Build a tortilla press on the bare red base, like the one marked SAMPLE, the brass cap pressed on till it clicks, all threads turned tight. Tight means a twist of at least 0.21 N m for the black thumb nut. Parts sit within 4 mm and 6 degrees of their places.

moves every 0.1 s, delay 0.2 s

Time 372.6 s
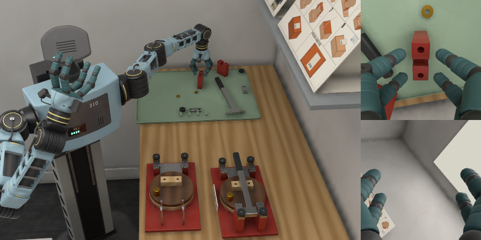C539 R434649499536425555459434437099t519442631i519558631m481558631r481442631e369753467 L526798721500600500402500520037t519526631i519474631m481474631r481526631e473741666

Lt500494500i500505500m500505500r500494500
L499500500t500494500i500505500m500505500r500494500
Lt500494500i500505500m500505500r500494500
Lt500499500i500505500m500505500r500494500
Lt500498499i500502499m500502499r500497499
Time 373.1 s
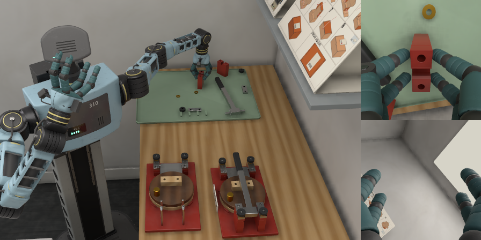C539 R434649499536425555459434437099t519442631i519558631m481558631r481442631e369753467 L526802721500600500402500520022t519518631i519480631m481480631r481519631e473742665

Lt500490496i500515495m500515495r500485494
Lt500481491i500526487m500527487r500473486
Lt500476488i500534481m500534481r500466480
L499498499
L500494497500501500500
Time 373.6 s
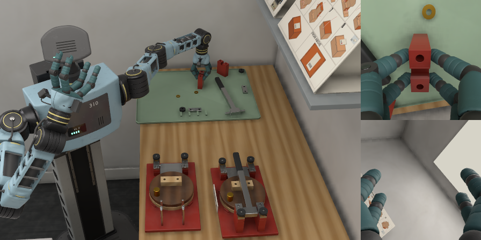C539 R434649499536425555459434437099t519442631i519558631m481558631r481442631e369753467 L526802721500600500402500520018t519516630i519482631m481482631r481516631e473742665

L502489493500502500500
L509483479500508500500
L517480464500514500500
L524475450500519500500
L528473441500522500500
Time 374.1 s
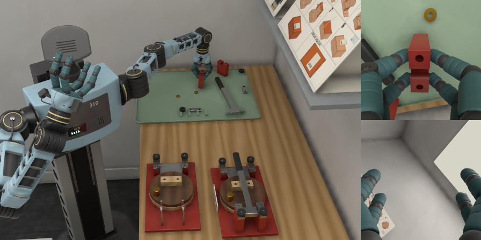C539 R434649499536425555459434437099t519442631i519558631m481558631r481442631e369753467 L528798717500600500403500525018t519515630i519482631m481482631r481516631e470741666

L529471436499524500500
L528471433499524500500t500479490
L525471432499524500500
L521472431499524500500
L518472430499525500500
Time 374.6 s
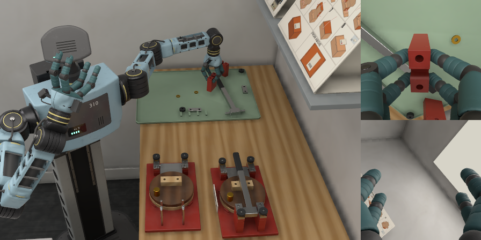C539 R434649499536425555459434437099t519442631i519558631m481558631r481442631e369753467 L541787691500600501417499556018t519515630i519482631m481482631r481516631e469738667

L515472429499525500500
L513472429499524500500
Re500500501 L512472429499524500500e521483494
L512472428499524500500e526482492
L511472428499524500500e527474490
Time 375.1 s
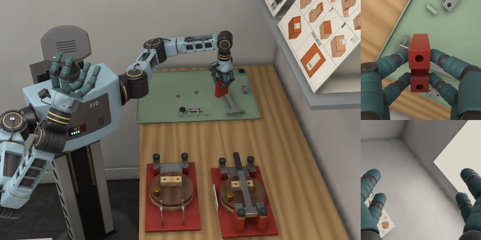C539 R434649499536425555459434437099t519442631i519558631m481558631r481442631e369753467 L549775660500600501443499582018t519515630i519482631m481482631r481516631e475734666

L509475427499524500500e529472487
L507478426499525501500e532477484
L504483425498525501500
L500489424498525500500
L496494423498525500500
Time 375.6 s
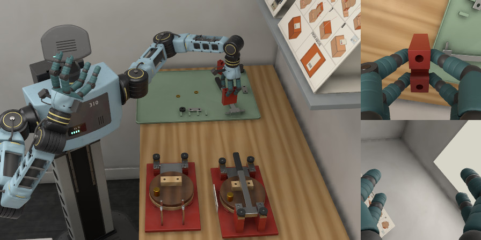C539 R434649499536425555459434437099t519442631i519558631m481558631r481442631e369753468 L554764628500600501476499597018t519515630i519482631m481482631r481516631e488724660

L492496423499526500500
L488497423499526500500
L485498424499526500500
L481499425499526500500
L478499426499526500500
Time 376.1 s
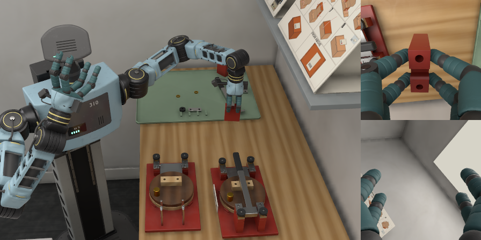C539 R435649499536425555459434437099t519442631i519558631m481558631r481442631e369753468 L553762595500600501515499599018t519515630i519482631m481482631r481516631e505726648

L473499427499527500500
L469498429499527500500
L467498430499527500500
Re501500500 L466498430499527500500e524510442
L466498430499527500500
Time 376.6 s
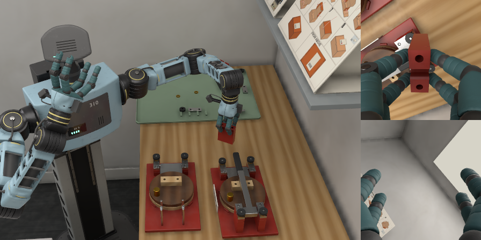C539 R435649499536425555459434437099t519442631i519558631m481558631r481442631e369753468 L543763562500600501553499585018t519515630i519482631m481482631r481516631e520731628

L465498431499527500500
L462498432499527500500
L460498434499528500500e504498435
Re500500500 L456498436499529500500t500479491i500534481m500534481e498488439
L454498438499530500500e493485439
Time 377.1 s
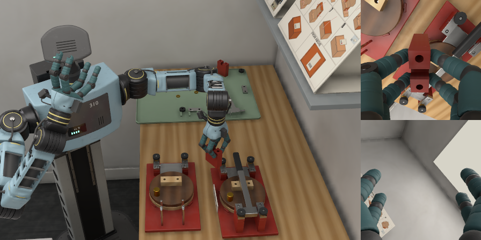C539 R435649499536425555459434437099t519442631i519558631m481558631r481442631e370753468 L528763531500600501583500556018t519515630i519482631m481482631r481516631e526734600

L451498441499530500500e488484440
L452500444499529500500e484489443
L461506456499523500500e485495456
L473512470499516500500
L485511486
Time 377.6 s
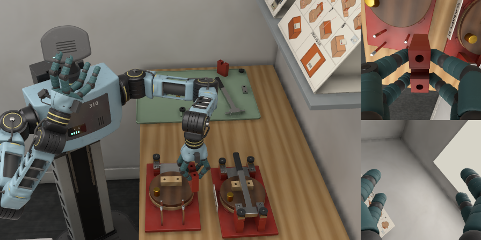C539 R434649498536424555459434437099t519442631i519558631m481558631r481442631e370753467 L509763504500600501599500515018t519515630i519482631m481482631r481516631e521728575

L494506496
hold
L500499501499500500500
hold
L500500501
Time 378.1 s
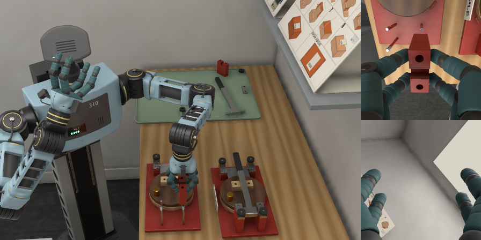C539 R434649499536425555459434437099t519442631i519558631m481558631r481442631e369753468 L503766499500600501600500505018t519515630i519482631m481482631r481516631e520729571

L501507505
L502515509499501500500
L501517509
L500515506
L499512502
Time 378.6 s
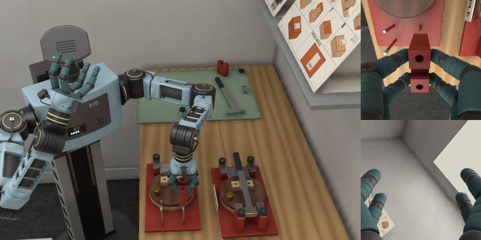C539 R434649498536425555459434437099t519442631i519558631m481558631r481442631e369753467 L504771500500600499600500504018t519515630i519482631m481482631r481516631e521731574

L499511501
L499511500
L500511501
L500510501
L500509501
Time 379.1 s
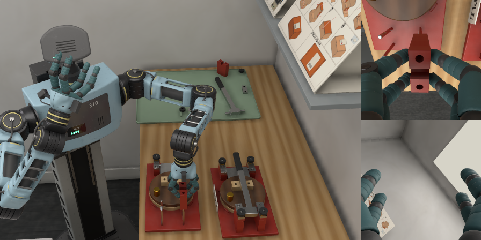C539 R434649498536425555459434437099t519442631i519558631m481558631r481442631e369753467 L504777501500600500600500504018t519515630i519482631m481482631r481516631e521734575

L499505501
L499502501
hold
hold
hold
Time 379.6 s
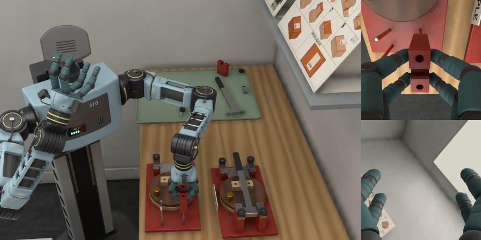C539 R434649498536425555459434437099t519442631i519558631m481558631r481442631e369753468 L504779501500600499600500504018t519515630i519482631m481482631r481516631e522735575

hold
hold
L500498502
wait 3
L499510501
L499521501
L499530501
L499533501
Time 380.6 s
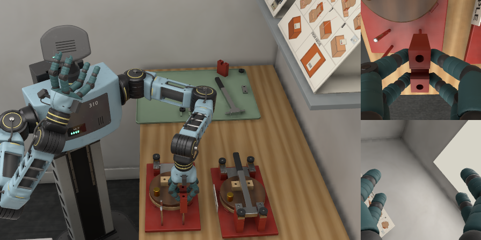C539 R434649498536425555459434437099t519442631i519558631m481558631r481442631e369753468 L504783501500600499600500504018t519515631i519482631m481482631r481516631e522736575

L499534502500500500500
L499531502e499510500
L499524501t500480491i500534480m500534480r500468482e499507500
L500516501e499504499
L499508501
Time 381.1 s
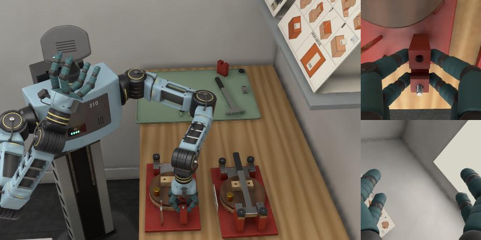C539 R434649498536425555459434437099t519442631i519558631m481558631r481442631e369753467 L504797501500600500600500504018t519515631i519482631m481482631r481516631e521742576

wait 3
L500501501t500484494i500526487m500527487r500475488
Lt500495498i500510497m500510497r500491497
Lt500501500i500499500m500499500r500501500
Lt500503500i500497500m500497500r500503500
Lt500504500i500495500m500495500r500505500
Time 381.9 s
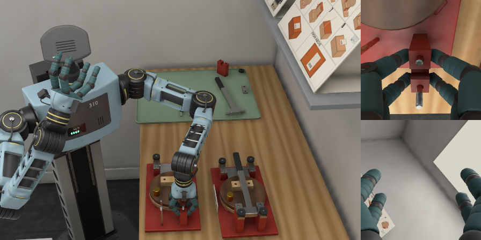C539 R434649498536425555459434437099t519442631i519558631m481558631r481442631e369753468 L504799501500600499600500504019t519517631i519481631m481482631r481517631e521742576

Lt500508500i500493500m500493500r500508500
L499499501t500506500r500506500
Li500498500m500498500
L499496501r500501500
L499482501i500501500
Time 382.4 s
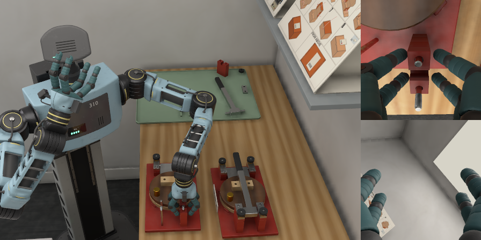C539 R434649498536425555459434437099t519442631i519558631m481558631r481442631e369753468 L504799501500600500600500504035t519525631i519474631m481474631r481525631e521742576

L501466503500498500500t500501500i500500501m500499500r500501500
L510455513501491500500i500499500m500499500
L520455527501482499500i500499500
L532468543501472498500
L541484554502465498500
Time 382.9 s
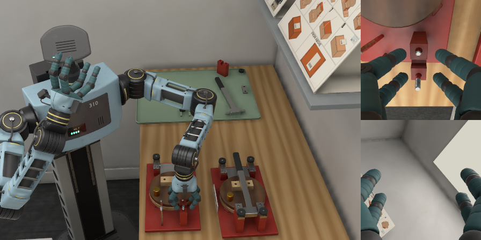C539 R434650498536424555459434437099t519442631i519558631m481558631r481442631e369753468 L506788503500600500599500510036t519526631i519474631m481474631r481526631e523738580

L545495561502461498500
L545499564502459497500i500501500
L543500566502460497500
L541500567502460496500
L539500568501461496500
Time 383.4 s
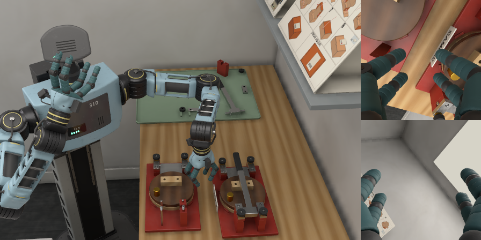C539 R434649499536425555459434437099t519442631i519558631m481558631r481442631e369752467 L524782527503600502580497560036t519526631i519474631m481474631r481526631e526736605

L537500569501461496500
L535500570501462496500
L533500571501462496500
L531500572500462495500
Re501500500 L529499572500463495500e471494545
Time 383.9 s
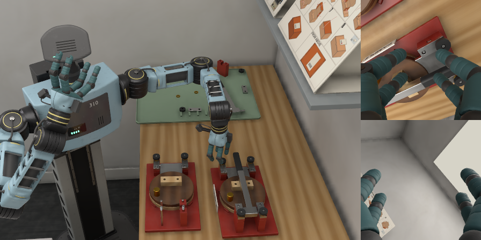C539 R434649499536425555459434437099t519442631i519558631m481558631r481442631e369753468 L541782557506600505533493594036t519526631i519474631m481474631r481526631e518732631

L527499573500463495500
L525499573500464495500
L522500574499464495500
L520499574499464494500
L518499575499464494500
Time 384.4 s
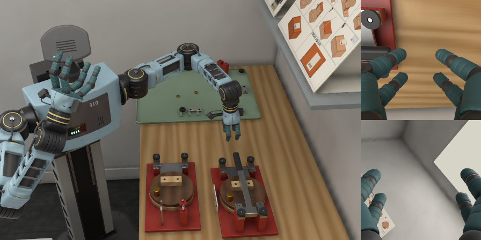C539 R434649499536425555459434437099t519442631i519558631m481558631r481442631e369753467 L554782590509599508476494597036t519526631i519474631m481474631r481526631e504729650

L516499576499464494500e468498523
L514499576499465494500e471501519
L512499576498465494500
L509499576498465494500
L507499577498465493500
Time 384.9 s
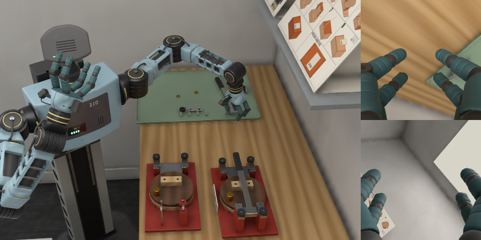C539 R434649499536425555459434437099t519442631i519558631m481558631r481442631e369753468 L562782623512599511429501570036t519526631i519474631m481474631r481526631e490728660

L504499578498465493500
L502499578498465493500
L500499577497464493500e485505506
L499499577497464492500
L496499577497464492500
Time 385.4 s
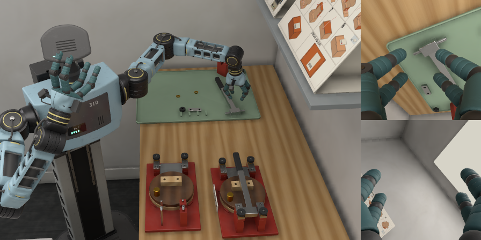C539 R434649499536425555459434437099t519442631i519558631m481558631r481442631e369753468 L564782657514598514403511523036t519526631i519474631m481474631r481526631e480728664

L494499577497464492500
L491499576497464492500
L489499576497464491500
L487499576496464491500
L486501572496466491500
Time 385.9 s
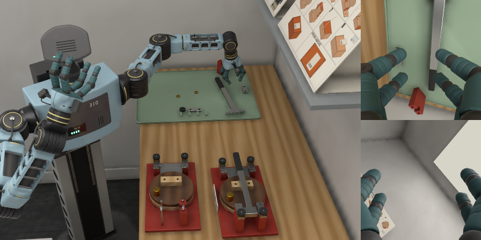C539 R434649499536425555459434437099t519442631i519558631m481558631r481442631e369753467 L562782691517597517408521468036t519526631i519474631m481474631r481526631e478730665

L490511554498474493500
L494521532499484496500
L498519514
L499510504501498499500
L499502500
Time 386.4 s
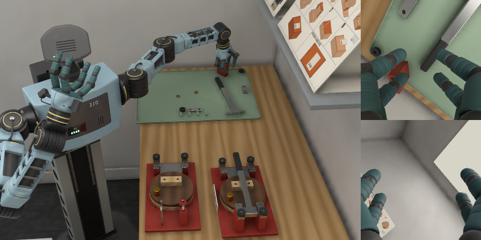C539 R434649499536425555459434437099t519442631i519558631m481558631r481442631e369753467 L557787716519596519431527433036t519526631i519474631m481474631r481526631e484734663

hold
hold
hold
hold
hold
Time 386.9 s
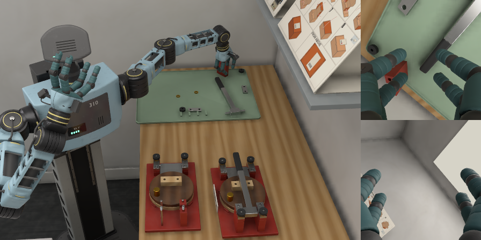C539 R434649499536425555459434437099t519442631i519558631m481558631r481442631e369753467 L557788716519596520431528433036t519526631i519474631m481474631r481526631e483734663

L499499499
L499499499
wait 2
B496502500
B486508500
B473516499
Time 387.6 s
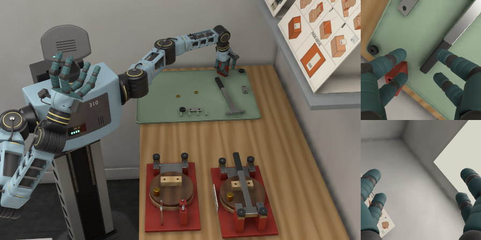C539 R434649499536425555459434437099t519442631i519558631m481558631r481442631e369753468 L558788716519596520431528433036t519526631i519474631m481474631r481526631e483734663

B462523499
B456527499
B455527499
B460523499
B470517499
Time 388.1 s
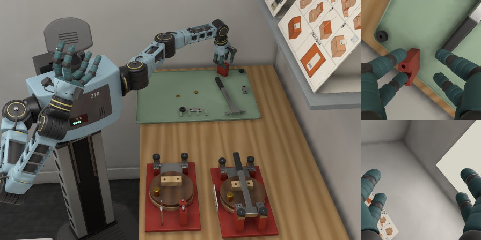C539 R432649521536425555458434437099t519442631i519558631m481558631r481442631e368753492 L556789738519596520431528433036t519526631i519474631m481474631r481526631e482734686

B484510499
hold
hold
hold
hold
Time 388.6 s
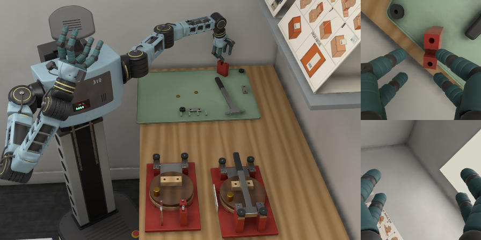C539 R431649533536425555458434437099t519442631i519558631m481558631r481442631e367753501 L556788750520596520431528433036t519526631i519474631m481474631r481526631e481734696

hold
hold
hold
hold
hold
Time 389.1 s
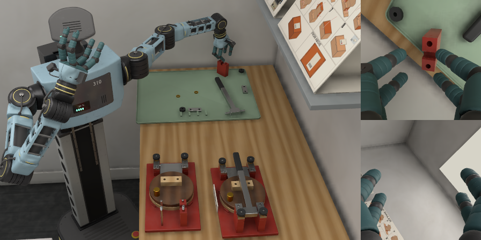C539 R432649533536425555458434437099t519442631i519558631m481558631r481442631e367753501 L556789749519596520431528433036t519526631i519474631m481474631r481526631e482734696

hold
hold
L498512500
L497523500
L497529500
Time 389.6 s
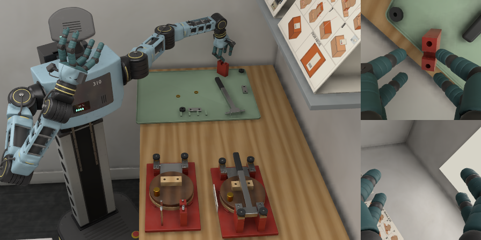C539 R432649532536425555458434437099t519442631i519558631m481558631r481442631e367753501 L556789749519596520431528433036t519526631i519474631m481474631r481526631e482735696

L497528500499501499500
L498522500
L498516500t500495500i500505500m500505500r500495500
L498509500500500500500
Li500505500m500505500r500495500
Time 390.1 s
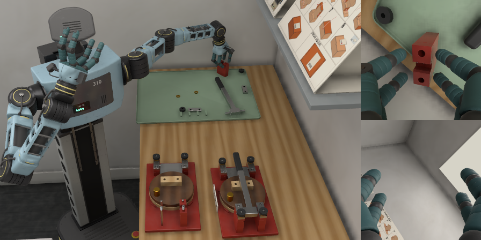C539 R432649532536425555458434437099t519442631i519558631m481558631r481442631e367753501 L556800749520596519430528434035t519526631i519474631m481474631r481526631e482740696

Lt500496500i500505500m500505500r500495500
Lt500496500i500505500m500505500r500495500
Lt500496500i500505500m500505500r500494500
Lt500497499i500506498m500506498r500493498
Lt500488496i500520492m500520492r500481492
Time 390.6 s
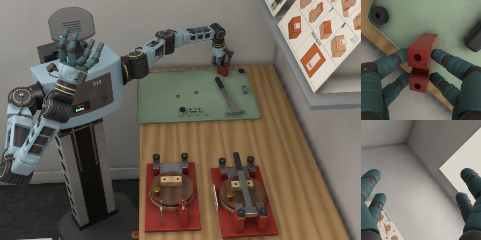C539 R432649532536425555458434437099t519442631i519558631m481558631r481442631e367753501 L556802749520596519430528434023t519519631i519480632m481480632r481519632e482741695

Lt500480491i500531484m500531484r500470484
Lt500478489i500534481m500534481r500467481
L499498499i500532482m500532482
L499494497
L499488492t500480491
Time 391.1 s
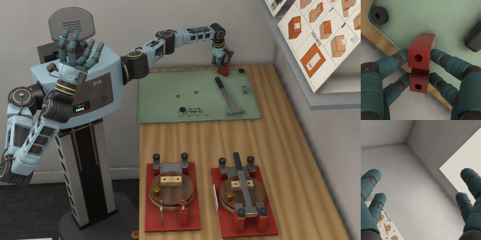C539 R432649532536425555458434437099t519442631i519558631m481558631r481442631e367753501 L556802749520596519430528434018t519517630i519483631m481483631r481517631e482741695

L498482476500502500500
L498478458500503500500
L498474441500505500500
L498471431499506500500
L498470427499506501500
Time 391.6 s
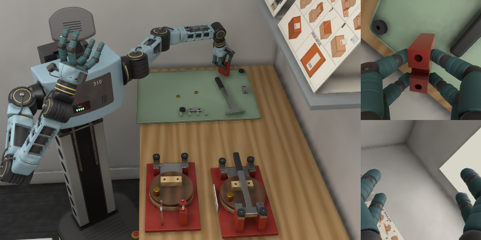C539 R432649532536425555458434437099t519442631i519558631m481558631r481442631e367753501 L556795736521596519428528436018t519517630i519483631m481483630r481517631e473737699

L497470426499506501500
L496471426499506501500
L494471426499506501500
L491471425498506500500
L490472425498506500500
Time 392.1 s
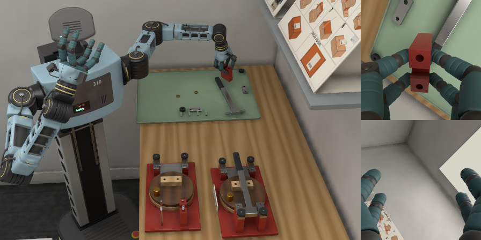C539 R432649532536425555458434437099t519442631i519558631m481558631r481442631e367753501 L556782704521596517423528443018t519517630i519483630m481483630r481517631e467731700

L489472426499506501500
L489472427499506501500e517495496
L488472426499506501500e523496494
L488472426499506500500e529496491
L488473426499506500500e535498488
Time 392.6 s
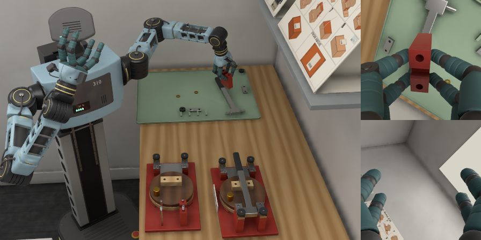C539 R432649532536425555458434437099t519442631i519558631m481558631r481442631e367753501 L552771671523596515418527450018t519517630i519483630m481483630r481517631e472727699

L487476425499506500500
L485481424499506501500
L482487423499506501500
L479492423499506500500
L477496424499506500500
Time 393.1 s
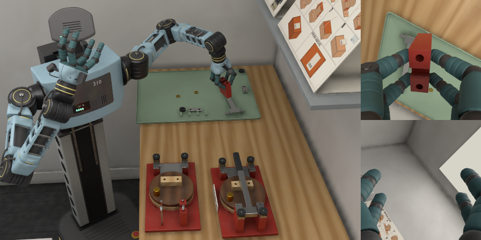C539 R432649532536425555458434437099t519442631i519558631m481558631r481442631e367753501 L547762638523596512414526457018t519517630i519483630m481483630r481517631e490726691

L476498424499506500500
L474498424499506500500
L473498425499506500500
L471498425499506500500
L468499426499506500500
